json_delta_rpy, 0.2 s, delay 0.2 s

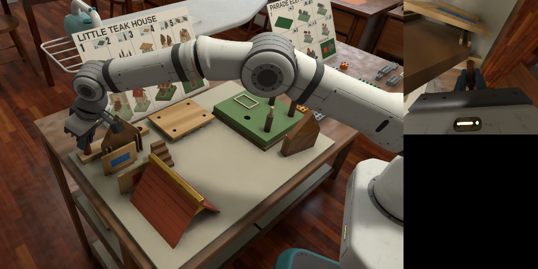R 853 162 70, 33 -1 -94, 4 100 0, 19. Base. Camera 346 620 651, 27 -71 -66, -92 -40 5

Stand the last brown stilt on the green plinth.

{"arm": {"position": {"x": -10.0, "y": -34.2, "z": 11.4}, "grip": 0.00}}
